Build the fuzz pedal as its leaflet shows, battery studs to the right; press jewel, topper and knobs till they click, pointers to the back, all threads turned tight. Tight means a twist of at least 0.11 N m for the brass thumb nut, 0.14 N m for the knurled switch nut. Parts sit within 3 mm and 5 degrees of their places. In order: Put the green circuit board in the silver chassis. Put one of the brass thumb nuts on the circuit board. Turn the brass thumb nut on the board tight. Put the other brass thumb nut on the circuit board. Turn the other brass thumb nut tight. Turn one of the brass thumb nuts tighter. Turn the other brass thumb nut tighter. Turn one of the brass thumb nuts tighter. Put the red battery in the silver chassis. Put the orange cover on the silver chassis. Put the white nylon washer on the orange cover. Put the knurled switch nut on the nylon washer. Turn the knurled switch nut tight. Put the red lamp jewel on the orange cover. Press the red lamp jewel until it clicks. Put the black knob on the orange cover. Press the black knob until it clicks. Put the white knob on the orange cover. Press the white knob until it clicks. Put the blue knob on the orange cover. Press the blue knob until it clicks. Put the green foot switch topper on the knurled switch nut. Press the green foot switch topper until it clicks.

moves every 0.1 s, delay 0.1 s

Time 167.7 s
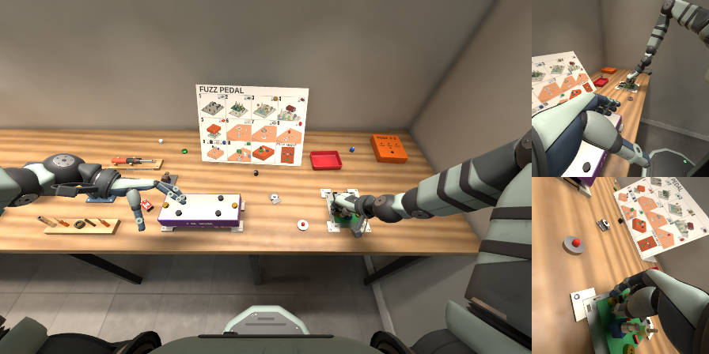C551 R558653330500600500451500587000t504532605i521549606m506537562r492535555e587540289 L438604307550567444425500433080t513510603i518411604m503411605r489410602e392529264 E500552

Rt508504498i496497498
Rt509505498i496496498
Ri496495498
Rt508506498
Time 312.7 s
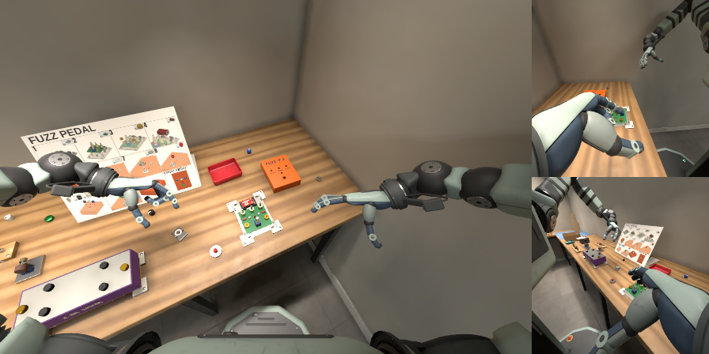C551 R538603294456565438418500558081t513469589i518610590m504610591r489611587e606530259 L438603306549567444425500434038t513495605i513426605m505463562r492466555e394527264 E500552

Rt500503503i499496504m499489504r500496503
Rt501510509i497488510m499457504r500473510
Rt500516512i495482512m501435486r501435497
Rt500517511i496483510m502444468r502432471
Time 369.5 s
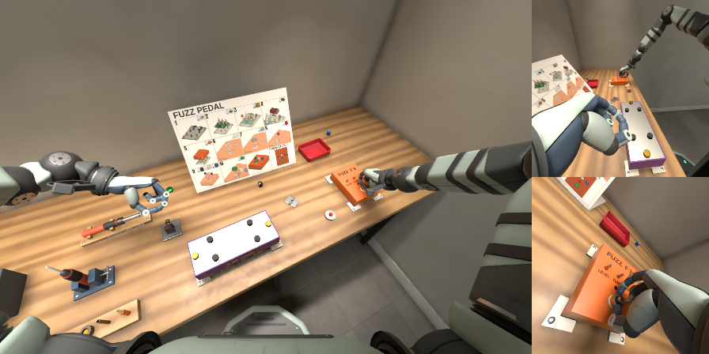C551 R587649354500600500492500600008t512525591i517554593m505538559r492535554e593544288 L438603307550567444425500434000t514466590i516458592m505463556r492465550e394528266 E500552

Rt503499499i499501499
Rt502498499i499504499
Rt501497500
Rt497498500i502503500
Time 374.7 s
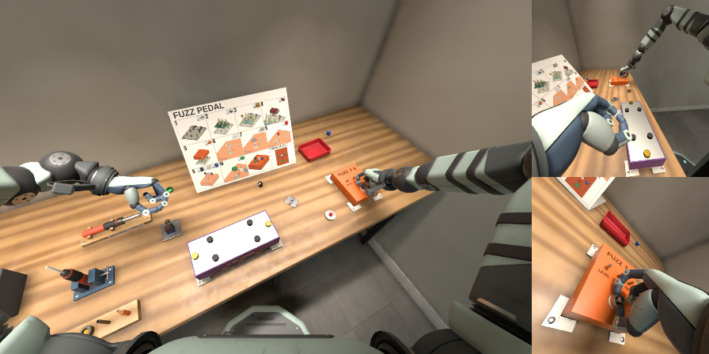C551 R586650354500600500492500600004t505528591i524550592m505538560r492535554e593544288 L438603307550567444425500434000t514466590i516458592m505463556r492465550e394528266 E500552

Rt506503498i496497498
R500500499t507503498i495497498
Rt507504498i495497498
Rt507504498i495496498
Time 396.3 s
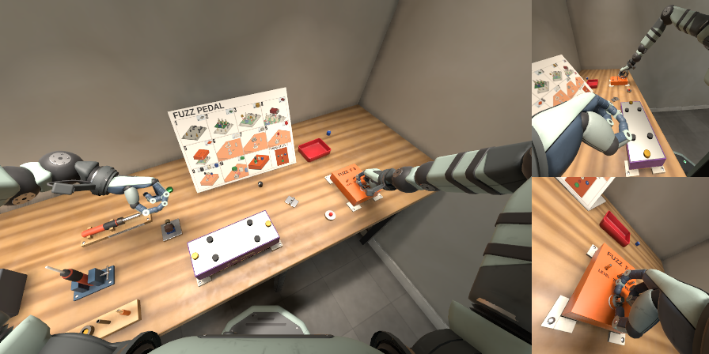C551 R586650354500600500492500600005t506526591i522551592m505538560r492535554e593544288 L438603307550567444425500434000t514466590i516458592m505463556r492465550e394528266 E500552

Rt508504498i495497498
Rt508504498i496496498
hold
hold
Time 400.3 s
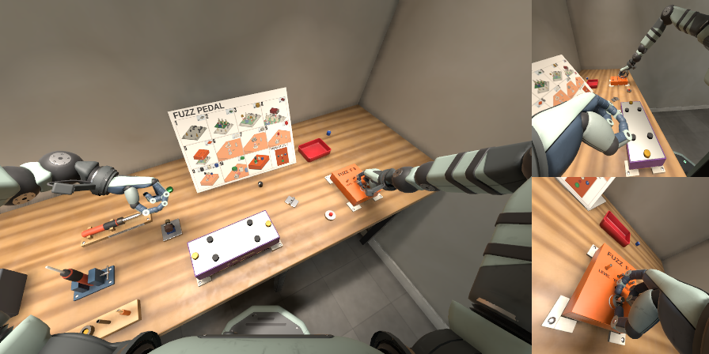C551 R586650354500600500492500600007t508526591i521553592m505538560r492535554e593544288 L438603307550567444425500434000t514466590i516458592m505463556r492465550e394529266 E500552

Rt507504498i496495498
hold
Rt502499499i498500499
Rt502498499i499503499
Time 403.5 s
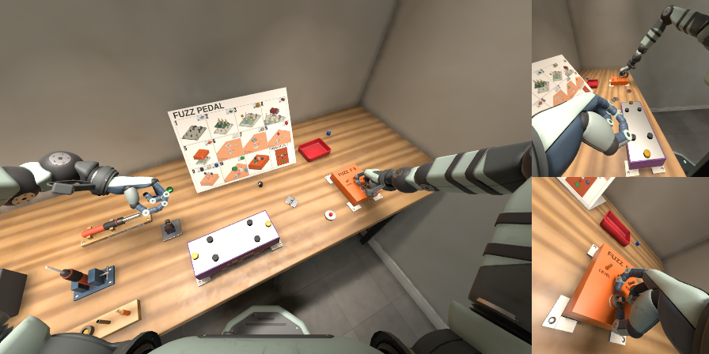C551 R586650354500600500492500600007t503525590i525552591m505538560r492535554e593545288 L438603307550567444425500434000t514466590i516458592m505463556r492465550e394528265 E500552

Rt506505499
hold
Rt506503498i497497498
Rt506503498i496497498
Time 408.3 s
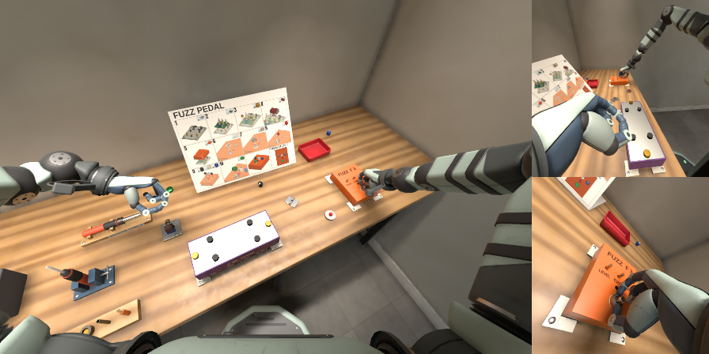C551 R586650354500600500492500600008t513525590i516554593m505538560r492535554e593545288 L438603307550567444425500434000t514466590i516458592m505463556r492465550e394529266 E500552

Rt502499500i498500500
Rt502497500i499504500
hold
Rt498498500i503503500
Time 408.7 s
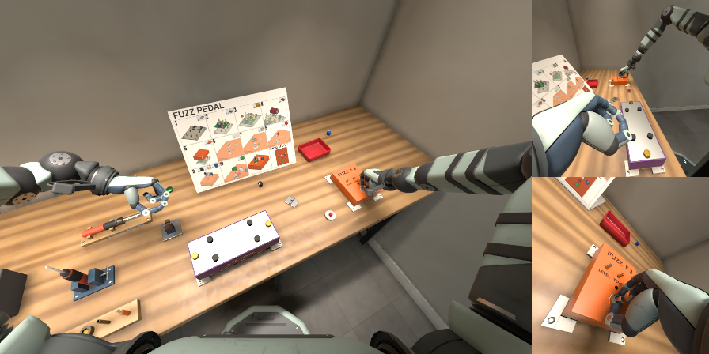C551 R586650354500600500492500600011t515523590i514556592m505538560r492535554e593545288 L438603307550567444425500434000t514466590i516458592m505463556r492465550e394528266 E500552

Rt492499500i507500499
Rt488501500i511497499
Rt488503500i509496500
Rt494504500i504495500
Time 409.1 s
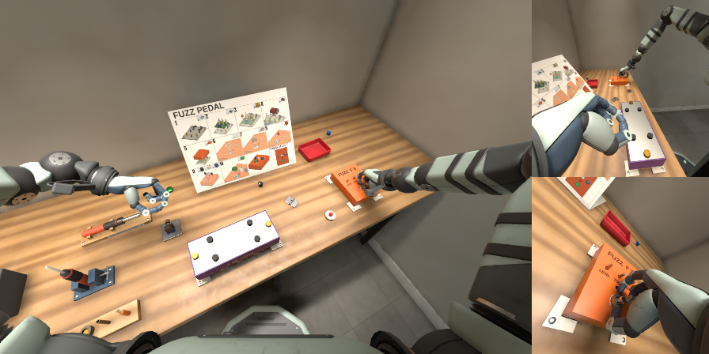C551 R586650354500600500492500600012t506522590i524556592m505538560r492535554e593545288 L438603307550567444425500434000t514466590i516458592m505463556r492465550e394528265 E500552

Rt501506499i499494499
Rt505507499i496492498
Rt506506499
Rt505504499i497496499
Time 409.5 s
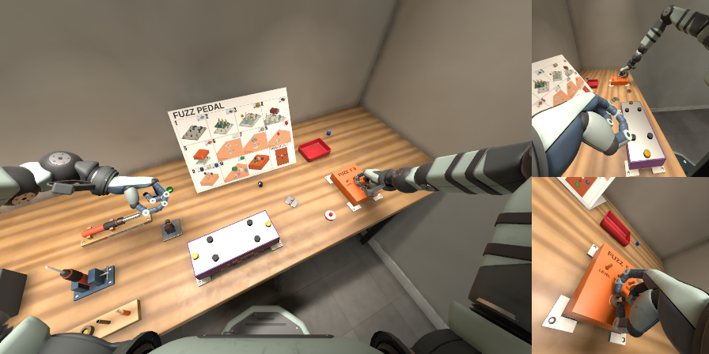C551 R586650354500600500492500600004t504528590i524550592m505538560r492535554e593545288 L438603307550567444425500434000t514466590i516458592m505463556r492465550e394528266 E500552

Ri496497498
Rt506503498
Rt507503498i495497498
Rt508503498i495497498
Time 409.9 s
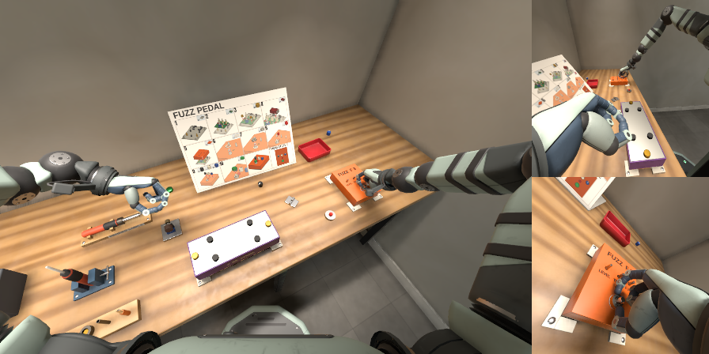C551 R586650354500600500492500600006t506526590i522552592m505538560r492535554e593545288 L438603307550567444425500434000t514466590i516458592m505463556r492465550e394528266 E500552

Rt508504498i495496498
Rt507504498i496495497
Rt506504498
Rt503499499i499500499
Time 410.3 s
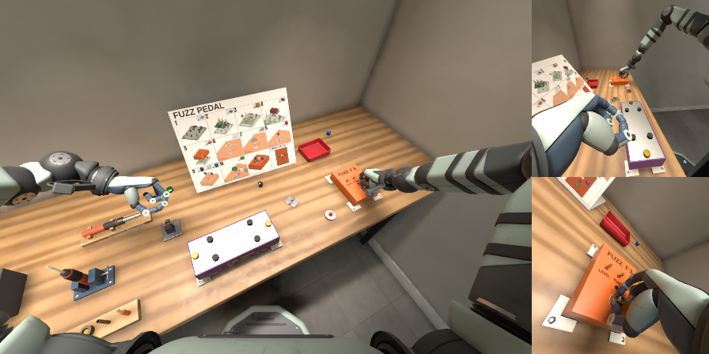C551 R586650354500600500492500600008t514525590i515554593m505538560r492535554e593545288 L438603307550567444425500434000t514466590i516458592m505463556r492465550e394529266 E500552

Rt502498500i500502500
Rt501497500i499504500
Rt499497500i501504500
Rt494499500i505502500
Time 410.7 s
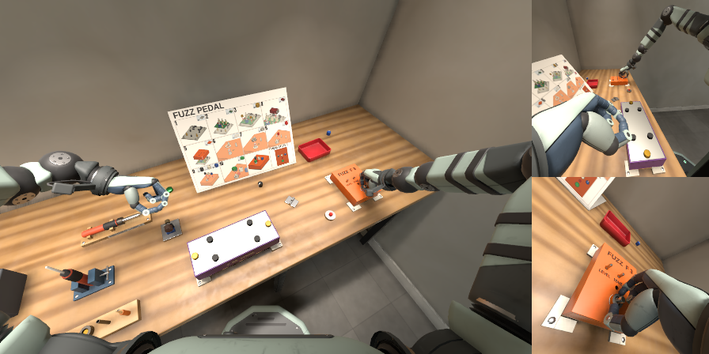C551 R586650354500600500492500600012t516522590i514557592m505538560r492535554e593545288 L438603307550567444425500434000t514466590i516458592m505463556r492465550e394528265 E500552

Rt489501500i510498499
Rt488503500i511496499
Rt492503500i506495500
Rt498505500i501494500
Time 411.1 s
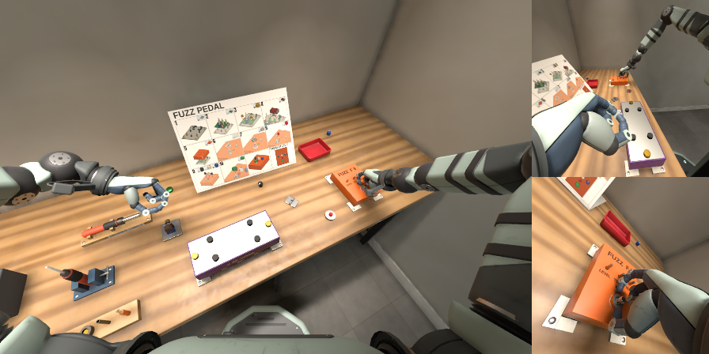C551 R586650354500600500492500600010t504523590i525555592m505538560r492535554e593545288 L438603307550567444425500434000t514466590i516458592m505463556r492465550e394528265 E500552

Rt504507499i497493499
Rt505508499i496493498
Rt505504499
Ri497497498
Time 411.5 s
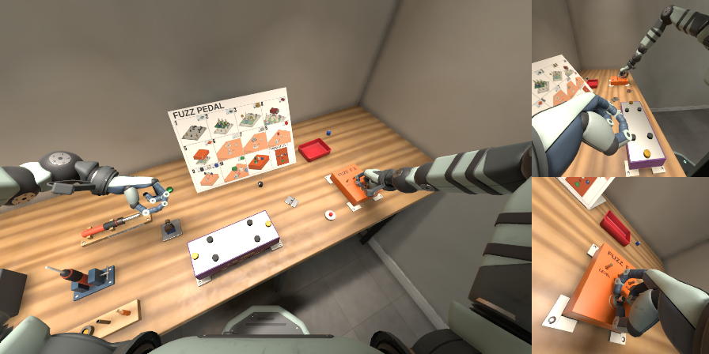C551 R586650354500600500492500600003t504528590i524550592m505538560r492535554e593545288 L438603307550567444425500434000t514466590i516458592m505463556r492465550e394528266 E500552

Rt506503498i496497498
Rt507503498i495497498
R500500499t508503498i495497498
Rt508504498i495497498
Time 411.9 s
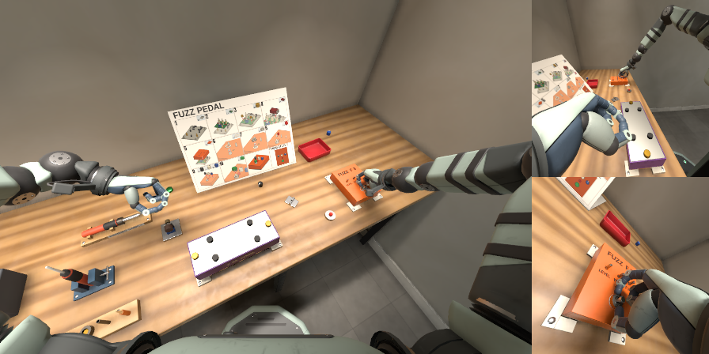C551 R586650354500600500492500600006t508526591i521552592m505538560r492535554e593545288 L438603307550567444425500434000t514466590i516458592m505463556r492465550e394528266 E500552

Rt507504498i495496498
Rt506504498
Rt505505498
Rt503499499i499501499
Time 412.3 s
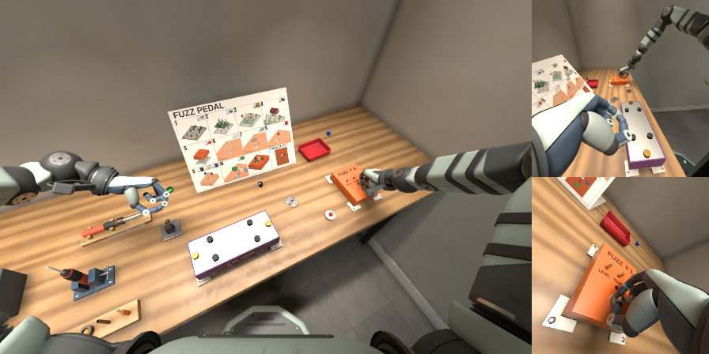C551 R587650354500600500492500600008t514525591i515554593m505538560r492535554e593545288 L438603307550567444425500434000t514466590i516458592m505463556r492465550e394529266 E500552

Rt502497499i499504499
Rt501497500
Rt496498500i503503500
Rt491500500i509500500
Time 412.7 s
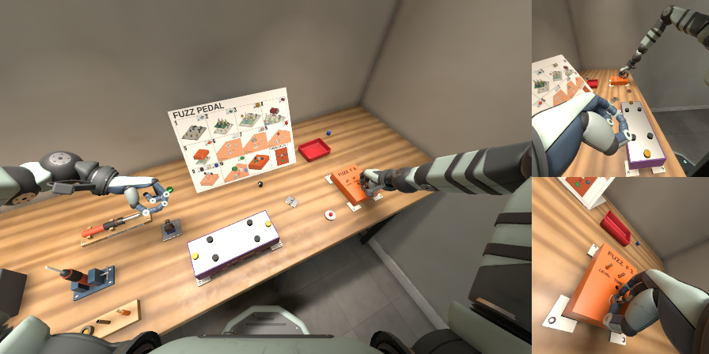C551 R586650354500600500492500600013t515522590i515558592m505538560r492535554e593545288 L438603307550567444425500434000t514466590i516458592m505463556r492465550e394528265 E500552

Rt488502500i512497500
Rt490503500i509495500
Rt496504500i503494500
Rt501506500i498493499
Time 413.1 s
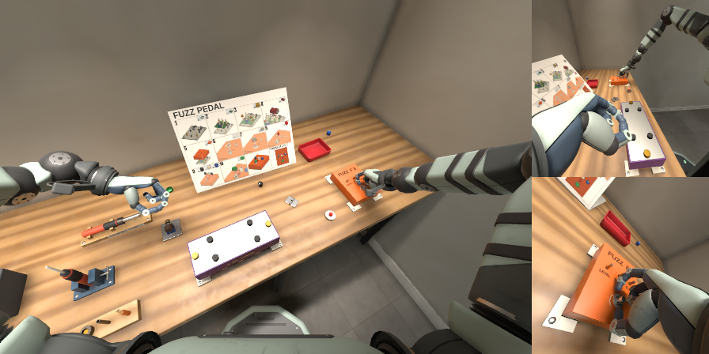C551 R586650354500600500492500600008t503524590i527553592m505538560r492535554e593545288 L438603307550567444425500434000t514466590i516458592m505463556r492465550e394528265 E500552

Rt504508499i495493498
Rt505505499
Rt505504499
Rt506503498i497497498
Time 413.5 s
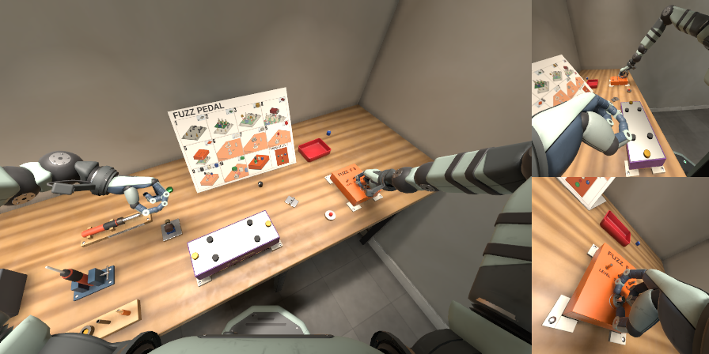C551 R586650354500600500492500600004t504527591i524550592m505538560r492535554e593545288 L438603307550567444425500434000t514466590i516458592m505463556r492465550e394528266 E500552

Rt506503498i496497498
Rt507503498i495497498
Rt507504498i495497498
Rt507504498i495496498
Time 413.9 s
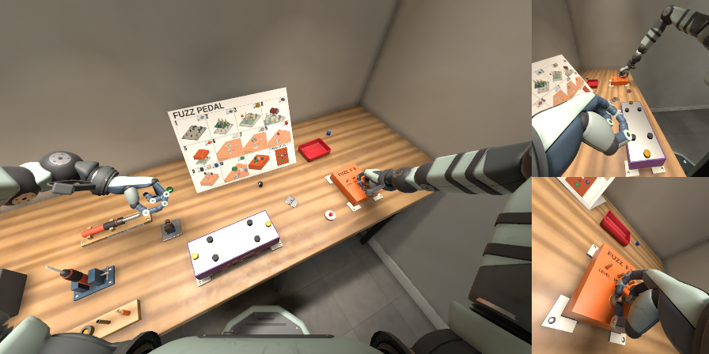C551 R586650354500600500492500600007t509526591i520553592m505538560r492535554e593545288 L438603307550567444425500434000t514466590i516458592m505463556r492465550e394528266 E500552

Rt506504498
Rt506505498
Rt504499499i499500499
Rt503498499i499503499
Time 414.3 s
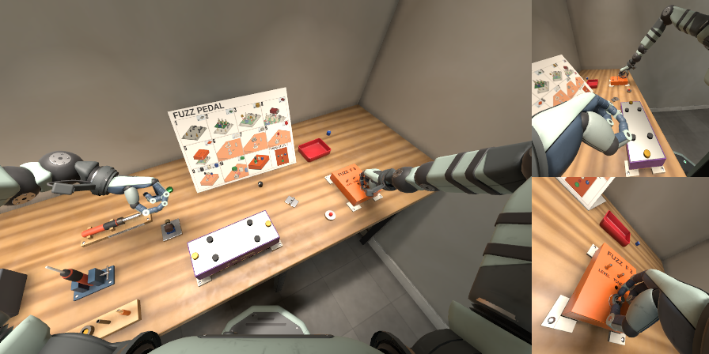C551 R587650354500600500492500600009t514524591i515554592m505538560r492535554e592545288 L438603307550567444425500434000t514466590i516458592m505463556r492465550e394528266 E500552

Rt502497500i499505500
Rt498498500i501504500
Rt493499500i506501500
Rt488501500i510498500
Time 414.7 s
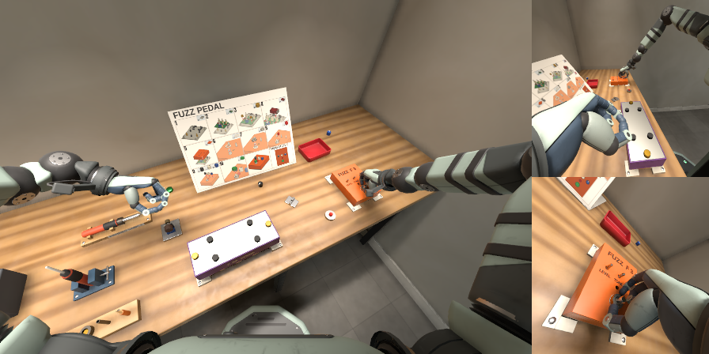C551 R586650354500600500492500600014t515522590i515558592m505538560r492535554e593545288 L438603307550567444425500434000t514466590i516458592m505463556r492465550e394528265 E500552

Rt488503500i510496500
Rt493504500i505495500
Rt500506499i501494499
Rt504507499i497492498
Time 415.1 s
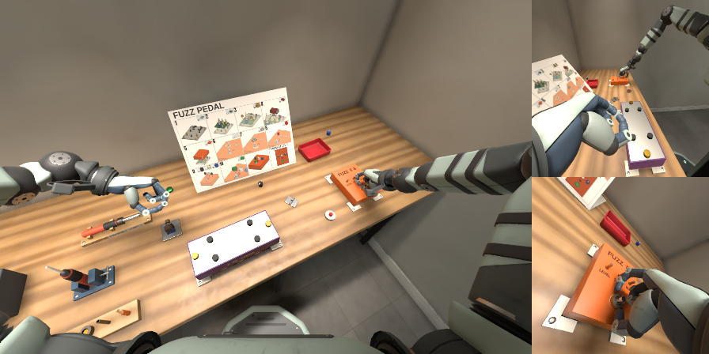C551 R586650354500600500492500600007t503526590i526553592m505538560r492535554e593545288 L438603307550567444425500434000t514466590i516458592m505463556r492465550e394528265 E500552

Rt505507499i496493498
Rt505504499
Ri496497499
Rt506503498i496497498
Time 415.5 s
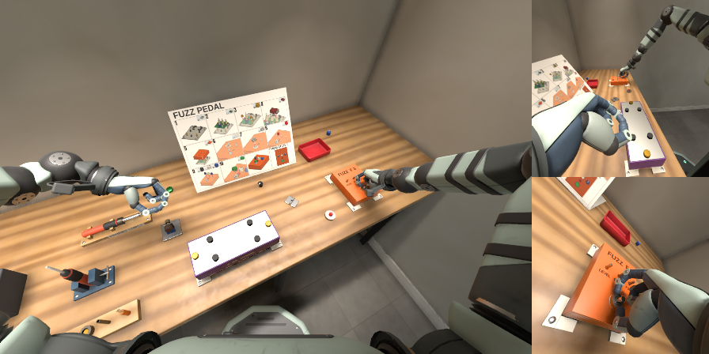C551 R586650354500600500492500600004t505528590i524550592m505538560r492535554e593545288 L438603307550567444425500434000t514466590i516458592m505463556r492465550e394528266 E500552

Rt507503498i495497498
Rt507503498i495497498
Rt508504498i495496498
Rt507504498i496495498
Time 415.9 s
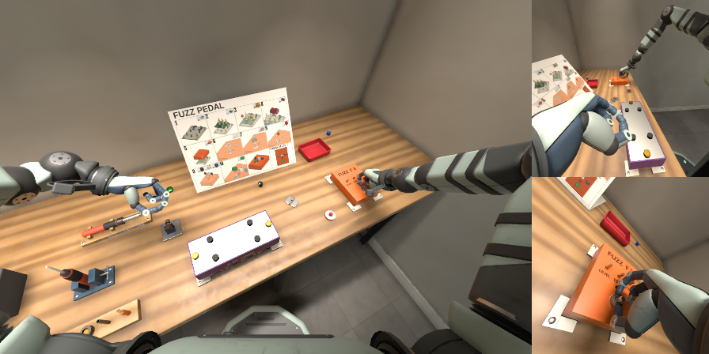C551 R586650354500600500492500600007t510526591i519554593m505538560r492535554e593545288 L438603307550567444425500434000t514466590i516458592m505463556r492465550e394529266 E500552

hold
Rt504505498
Rt503498499i499502499
Rt503497499i499505499
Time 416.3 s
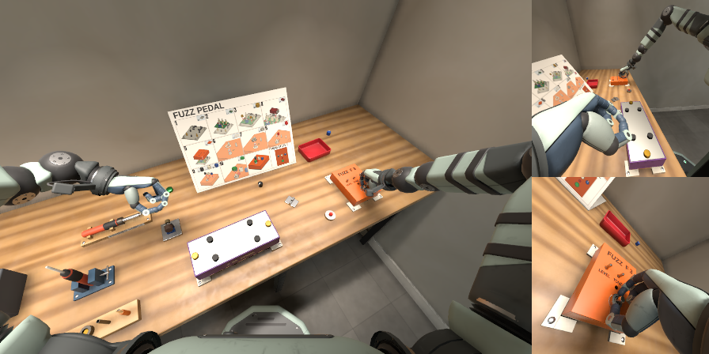C551 R587650354500600500492500600008t514525590i515554593m505538560r492535554e593545288 L438603307550567444425500434000t514466590i516458592m505463556r492465550e394528266 E500552

Rt501497500
Rt495498500i504503500
Rt490500500i509499500
Rt487502500i511496500
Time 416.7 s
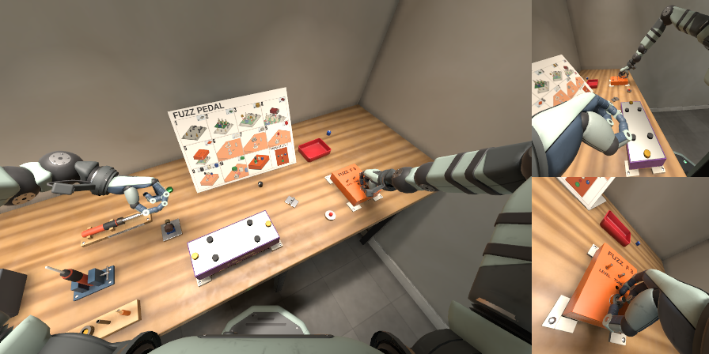C551 R586650354500600500492500600014t513522590i517559592m505538560r492535554e593545288 L438603307550567444425500434000t514466590i516458592m505463556r492465550e394528265 E500552

Rt491503500i508495500
Rt497505500i502494499
Rt502507500i497493499
Rt505508499i496492498
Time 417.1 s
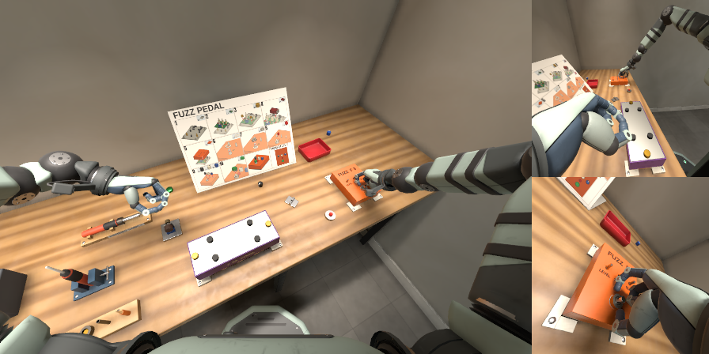C551 R586650354500600500492500600007t503526590i526552592m505538560r492535554e593545288 L438603307550567444425500434000t514466590i516458592m505463556r492465550e394528265 E500552

Rt505505499i497495499
R500500499i497497499
Rt506503498i496497498
Ri495497498
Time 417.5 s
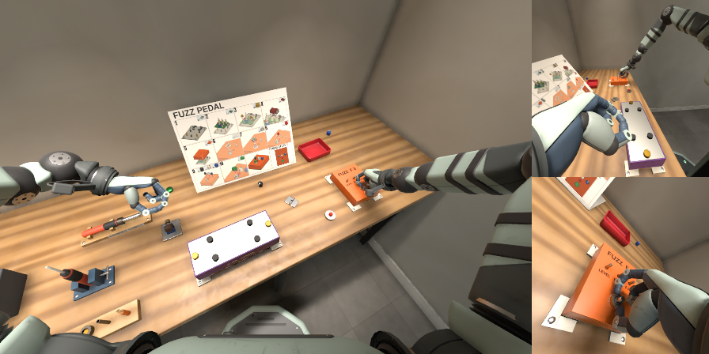C551 R586650354500600500492500600004t505527591i524550592m505538560r492535554e593545288 L438603307550567444425500434000t514466590i516458592m505463556r492465550e394528266 E500552

Rt507503498i495497498
Rt508504498i495497498
Rt508504498i496496498
Rt507504498i497495498
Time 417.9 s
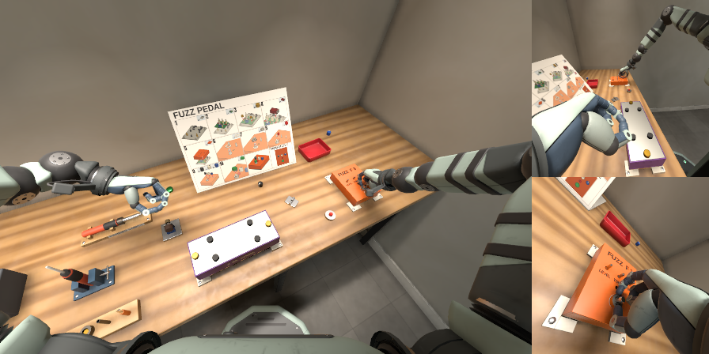C551 R586650354500600500492500600008t510526591i518554593m505538560r492535554e593545288 L438603307550567444425500434000t514466590i516458592m505463556r492465550e394529266 E500552

hold
Rt502499499i498500499
Rt502497499i499504499
hold
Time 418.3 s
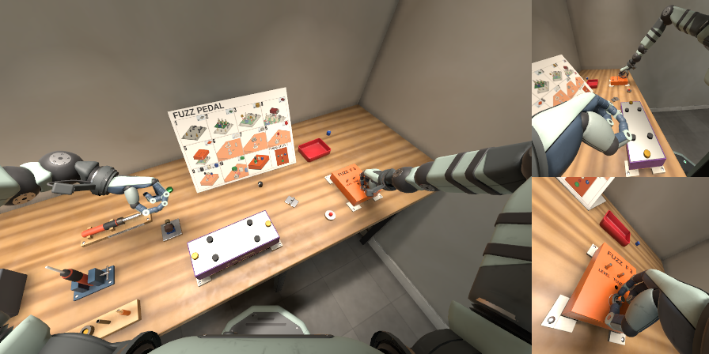C551 R586650354500600500492500600010t515524590i515555592m505538560r492535554e593545288 L438603307550567444425500434000t514466590i516458592m505463556r492465550e394529266 E500552

Rt498498500i503503500
Rt492500500i507500500
Rt488501501i511497500
Rt489502500i509496500
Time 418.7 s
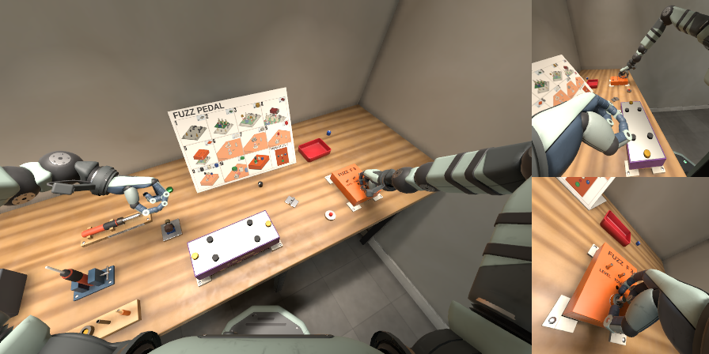C551 R586650354500600500492500600013t511522590i520558592m505538560r492535554e593545288 L438603307550567444425500434000t514466590i516458592m505463556r492465550e394528265 E500552

Rt494504500i504495500
Rt500506499i499494499
Rt504508499i496493498
Rt506506499i496494498
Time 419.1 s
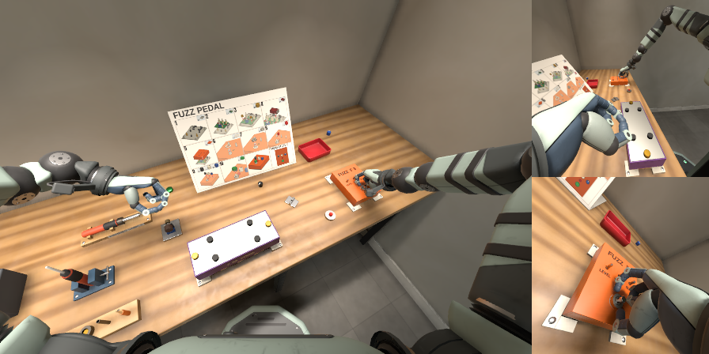C551 R586650354500600500492500600004t504528590i524550591m505538560r492535554e593545288 L438603307550567444425500434000t514466590i516458592m505463556r492465550e394528265 E500552

hold
Rt506503499i497497498
Rt506503499i496497498
Rt507503498i495497498
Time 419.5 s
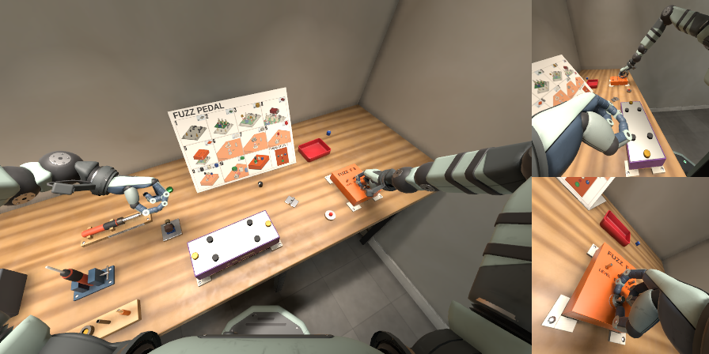C551 R587650354500600500492500600005t506527590i523551592m505538560r492535554e593545288 L438603307550567444425500434000t514466590i516458592m505463556r492465550e394528266 E500552

Rt508503498i495497498
Rt508504498i495496498
Rt507504498i496495498
Rt506504498
